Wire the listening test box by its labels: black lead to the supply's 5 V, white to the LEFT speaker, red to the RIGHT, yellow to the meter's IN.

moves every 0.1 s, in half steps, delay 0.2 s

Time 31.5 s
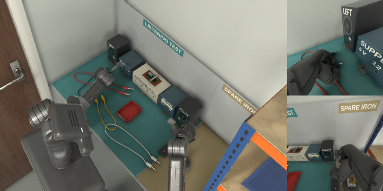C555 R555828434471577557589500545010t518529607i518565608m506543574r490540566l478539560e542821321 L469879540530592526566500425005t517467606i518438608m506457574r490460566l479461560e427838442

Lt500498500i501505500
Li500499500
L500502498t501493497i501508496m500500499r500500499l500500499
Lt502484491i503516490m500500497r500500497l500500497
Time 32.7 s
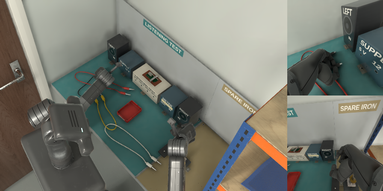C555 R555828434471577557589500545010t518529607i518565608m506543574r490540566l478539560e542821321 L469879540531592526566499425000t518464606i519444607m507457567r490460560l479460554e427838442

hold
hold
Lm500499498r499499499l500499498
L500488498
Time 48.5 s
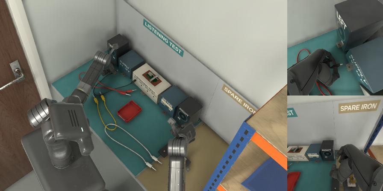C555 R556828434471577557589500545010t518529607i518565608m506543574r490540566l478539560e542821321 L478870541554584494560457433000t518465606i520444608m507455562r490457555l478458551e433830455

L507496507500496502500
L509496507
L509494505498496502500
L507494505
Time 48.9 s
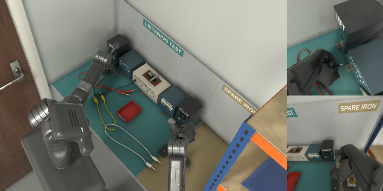C555 R556828434471577557589500545010t518529607i518565608m506543574r490540566l478539560e542821321 L478870542553585495561457434000t518465606i520444608m507455562r490457555l478458551e434829456

L507494505498496502500
L509496505500496502500t502491495m500500501r500500501l501500500
L509494507500496502500
L509496505500498502500
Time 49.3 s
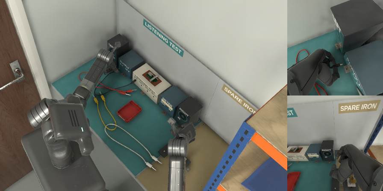C555 R556828434471577557589500545010t518529607i518565608m506543574r490540566l478539560e542821321 L480870544552585495564457436000t518465606i520444608m507455562r490457555l478458551e437826458

L509494507
L507498505
L507496505
L508496503
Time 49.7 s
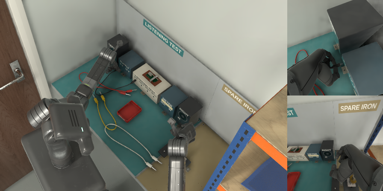C555 R556828434471577557589500545010t518529607i518565608m506543574r490540566l478539560e542821321 L482870545551586495565458437000t518465606i520444608m507455563r490457556l478458551e439825459

L510496503
L506496503t502490495i501510494
Lt503487493i502512492
Lt504485492i503514491
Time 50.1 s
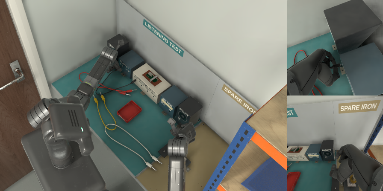C555 R555828434471577557589500545010t518529607i518565608m506543574r490540566l478539560e542821321 L483870546551586495565458437001t518465606i520444608m507455563r490457556l478458551e441823460

L502496502t504483490i504516489
Lt504481489i504517488
Lt504479487i504519486
L506494503
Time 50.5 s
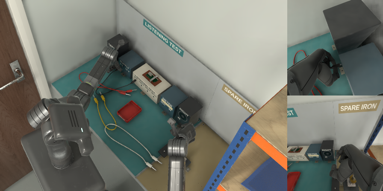C555 R555828434471577557589500545010t518529607i518565608m506543574r490540566l478539560e541821321 L483870546551586495565458437000t517465606i519444608m507455563r490457556l478458551e441823461

L515492508
L524490514i504519486
L528490516
L528490514
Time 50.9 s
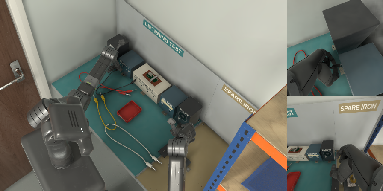C555 R555828434471577557589500545010t518529607i518565608m506543574r490540566l478539560e542821321 L484870547551586495565458437000t517464605i519444608m507455563r490457556l478458551e442822462

hold
L521490509
hold
hold
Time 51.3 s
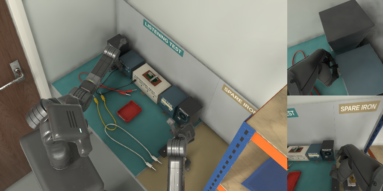C555 R555828433471577557589500545010t518529607i518565608m506543574r490540566l478539560e541821321 L485869548551586495566458438000t515464605i519444608m507455563r490457556l478458551e444820463

L514492504
L506494501t506481488i505520485
L501496496
L495498493
L497498493
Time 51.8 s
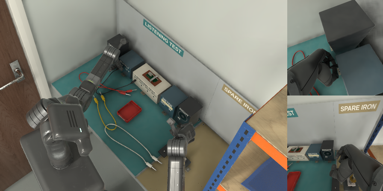C555 R555828434471577557589500545010t518529607i518565608m506543574r490540566l478539560e541821321 L486869548551586496565458437000t515464605i519444608m507455563r490457556l478458551e443821462

L499498494
Lt503482489i504518487
Lt504480487i505520486
hold
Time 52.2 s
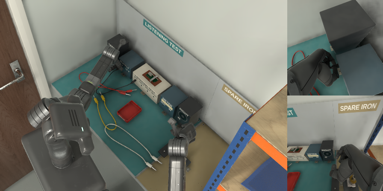C555 R556828434471577557590500545010t518529607i518565608m506543574r490540566l478539560e542821321 L485870548552586496565458437000t516464605i519444608m507455563r490457556l478458551e442822462

Lt501489494i502511493
L501498496t499500500i500501500
Lt500501500i500499500
L502496498t499502500i497499499
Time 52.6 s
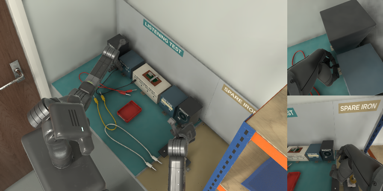C555 R555828434471577557589500545010t518529607i518565608m506543574r490540566l478539560e542821321 L485870547551586495565458437000t517464606i522444608m507455563r490457556l478458551e442822461

Lt500503500i499498499
Lt500503501i499498500
Lt500507501i498492500m500501504r500502503l500501503
Lt501504500i498492499m500502507r500503504
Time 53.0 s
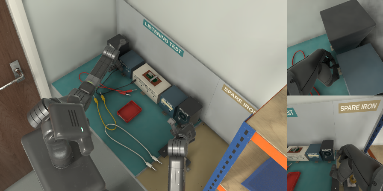C555 R556828434471577557589500545010t518529607i518565608m506543574r490540566l478539560e541821321 L485870547551586495565458437004t516467606i519441608m507455563r490457556l478458551e442822462

Lt501502500i499495500m500501508r500502507l501502506
Li500499500m500500506l500501504
L491482493m500500505r500500504l500500503
L480466487502498502500i500501500r500500502l500500502
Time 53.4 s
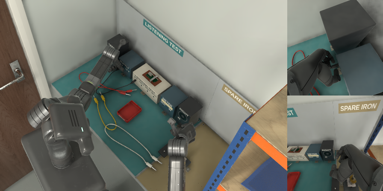C555 R556828434471577557589500545010t518529607i518565608m506543574r490540566l478539560e541821321 L485870547551586495565458437011t517472606i517434608m507457570r490460562l478460555e442822461

L459454478506496503500r500500502
L439454471509492505500r500500502e449532475
L418464466513488508500l500500501
L404474464516484512500
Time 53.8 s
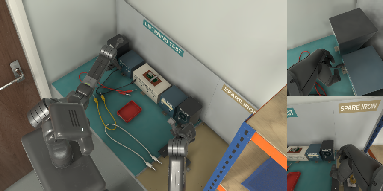C555 R556828434471577557589500545010t518529607i518565608m506543574r490540566l478539560e542821321 L480864545550586498567460437011t517471606i517435608m507457574r490460565l478460558e439824460

L396488463518484513500
L396492463520484513500
L396498463520482513500l501501501
L396502463520482513500
